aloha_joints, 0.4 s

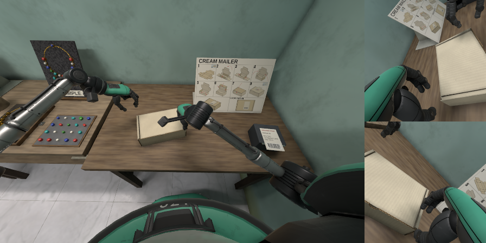R joints 23 27 -44 124 5 -86 45, 436 -54 127, 9 1 -100, 99 12 9, 41, tips 15 19 124, 24 75 126, 7 75 125, -9 40 65, -21 39 59. L joints 51 47 -46 86 87 -65 -40, 545 190 147, 2 -6 -100, -47 88 -6, 37, tips 15 -21 124, 23 -73 125, 6 -73 125, -10 -40 66, -21 -39 60. Torso joints 302. Base. Head -7 49. Camera 106 -9 570, 60 -8 -79, -12 -99 1
[0.889, 0.821, -0.804, 1.498, 1.515, -1.129, -0.700, 0.39, 0.015, -0.021, 0.124, 0.023, -0.073, 0.125, 0.006, -0.073, 0.125, -0.010, -0.040, 0.066, -0.021, -0.039, 0.060, 0.404, 0.469, -0.770, 2.164, 0.085, -1.500, 0.783, 0.43, 0.015, 0.019, 0.124, 0.024, 0.075, 0.126, 0.007, 0.075, 0.125, -0.009, 0.040, 0.065, -0.021, 0.039, 0.059, 0.302, 0.000, 0.000, 0.000, -0.117, 0.850]

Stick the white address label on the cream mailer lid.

[0.891, 0.868, -0.810, 1.564, 1.467, -1.139, -0.602, 0.39, 0.015, -0.021, 0.124, 0.024, -0.073, 0.125, 0.006, -0.072, 0.125, -0.010, -0.040, 0.065, -0.021, -0.039, 0.059, 0.255, 0.697, -0.616, 2.285, 0.146, -1.322, 0.784, 0.44, 0.015, 0.018, 0.124, 0.024, 0.075, 0.125, 0.006, 0.075, 0.125, -0.010, 0.040, 0.066, -0.021, 0.039, 0.059, 0.302, 0.000, 0.000, 0.000, -0.118, 0.849]
